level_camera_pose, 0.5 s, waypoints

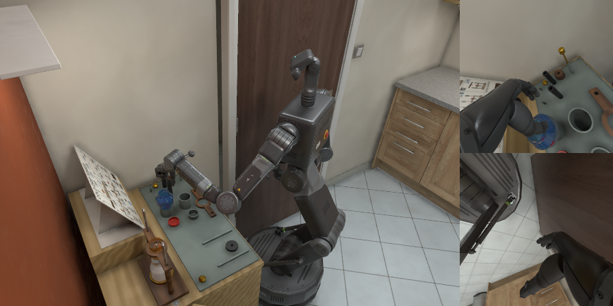R 362 1339 1554, 90 42 -8, -32 80 51, 96, tips 15 -12 123, 21 106 124, 4 106 125, -13 107 122, -28 104 102. L -293 1089 1253, -1 100 0, 63 0 -77, 56, tips 15 -11 125, 24 -82 126, 6 -83 125, -10 -40 66, -21 -39 60. Base. Camera 2055, 0 59 80, 100 0 0
R590835639590542492468580551096t500500500i500500500m500500500r500500500l500500500 L427772563499600500563500423056t500500500i500500500m500500500r500500500l500500500 B500500500

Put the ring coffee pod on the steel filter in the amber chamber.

R590835639590542491468580551096 L419788605500600500523500403056t500501500l501500500
